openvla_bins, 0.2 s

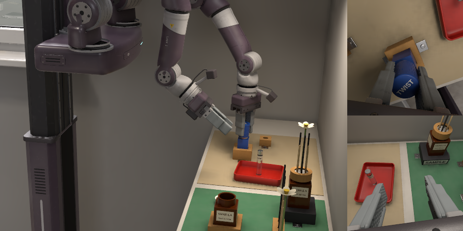R 149 32 1637, 74 67 1, -13 16 -98, 60. L 228 48 1873, -3 94 33, -71 21 -67, 33. Base. Camera 1596, 2 -95 -33

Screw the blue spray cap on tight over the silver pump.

129 129 128 128 128 128 162 129 131 129 127 150 135 63 128 128 128
